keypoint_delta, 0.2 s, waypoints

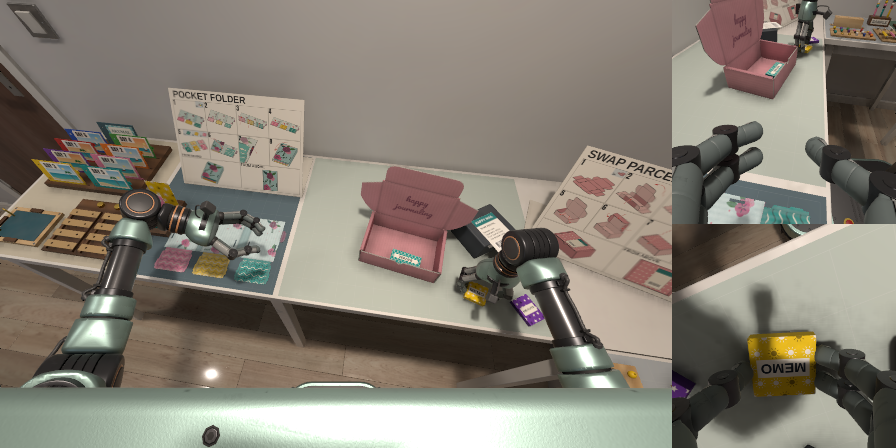R 372 712 267, 0 100 0, -89 0 46, 47, tips 0 -33 145, 12 31 146, -12 31 146. L -191 576 343, 88 47 -1, -1 0 -100, 34, tips 0 26 145, 12 -25 147, -12 -25 147. Base. Head 0 56. Camera 1545, 0 83 56, 100 0 0

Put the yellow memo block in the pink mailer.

R499457501487500507513500493t500511498i500490498m500491498 L500500500500500504500500495t500500500i500500500m500500500 B500500500
